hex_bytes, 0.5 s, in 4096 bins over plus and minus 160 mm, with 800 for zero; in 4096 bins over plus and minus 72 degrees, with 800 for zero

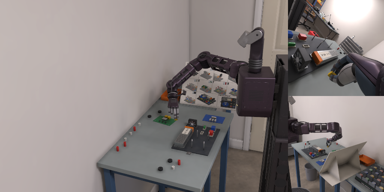R 145 916 1705, 0 97 -23, -3 -23 -97, 4, tips 13 30 104, 20 47 105, 5 46 106, -8 35 49, -18 35 44. Base. Camera 992, -2 41 91, 100 5 0

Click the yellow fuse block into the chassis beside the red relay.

C5BAE9897808913378FF4800800800800800800800800800800800800800800800800800800
